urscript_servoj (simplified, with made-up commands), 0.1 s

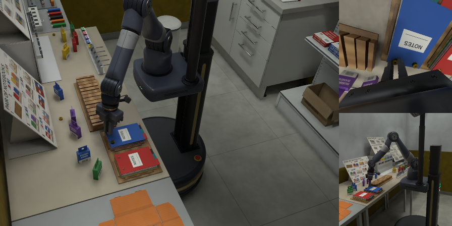R joints -45 45 89 -3 39 -166, 409 342 49, 12 7 -99, -54 84 0, 14. Torso joints 507. Base. Camera 652 1420 1182, -32 -66 -68, -92 38 7
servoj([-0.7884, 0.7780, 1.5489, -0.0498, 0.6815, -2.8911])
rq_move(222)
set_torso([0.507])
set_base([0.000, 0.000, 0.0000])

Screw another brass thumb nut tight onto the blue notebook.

servoj([-0.7889, 0.7805, 1.5504, -0.0507, 0.6786, -2.8898])
rq_move(198)
set_base([0.000, 0.000, 0.0001])
